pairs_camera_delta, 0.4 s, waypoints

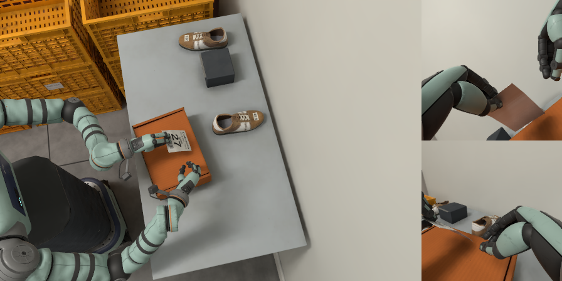R -78 83 1133, -21 -47 86, 89 -46 -4, 5, tips 13 31 104, 17 48 105, 3 48 105. L -139 1 1127, 74 -9 67, -57 46 68, 0, tips 13 -35 104, 17 -43 105, 4 -45 104. Base. Camera 1266, 0 -31 -95

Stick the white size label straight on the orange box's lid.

R: position x=-2 y=-8 z=+2 grip=+1 thumb thumb_x=+0 thumb_y=+0 thumb_z=+0 index index_x=+0 index_y=+0 index_z=+0 middle middle_x=+0 middle_y=+1 middle_z=+0 | L: position x=-8 y=+7 z=+11 rotation rx=+0.0 ry=+0.1 rz=+0.5 thumb thumb_x=+1 thumb_y=-7 thumb_z=-2 index index_x=+0 index_y=+6 index_z=-3 middle middle_x=-1 middle_y=+2 middle_z=-1
